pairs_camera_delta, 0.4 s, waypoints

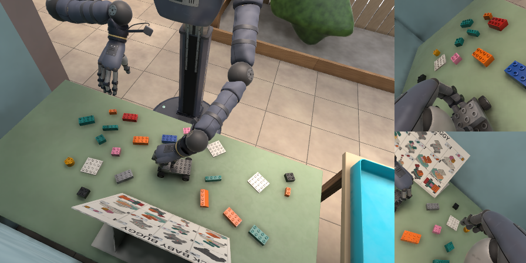R -275 -181 863, -8 59 81, -29 76 -58, 96, tips 15 -12 123, 21 106 124, 4 106 125, -13 107 122, -28 104 102. L -119 118 932, -9 60 79, 98 17 -2, 26, tips 16 -25 125, 24 -66 125, 7 -66 125, -10 -43 56, -22 -42 51. Base. Camera 883, 8 -58 -81

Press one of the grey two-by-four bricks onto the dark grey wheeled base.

R: position x=+0 y=+2 z=-1 rotation rx=+0.1 ry=+0.0 rz=+0.0 | L: position x=+2 y=-4 z=-5 rotation rx=+0.3 ry=+0.2 rz=-0.2 grip=+9 thumb thumb_x=+0 thumb_y=+5 thumb_z=+0 index index_x=+0 index_y=-5 index_z=+0 middle middle_x=+2 middle_y=-5 middle_z=+0 ring ring_x=+1 ring_y=+0 ring_z=+0 little little_x=+0 little_y=+0 little_z=+0
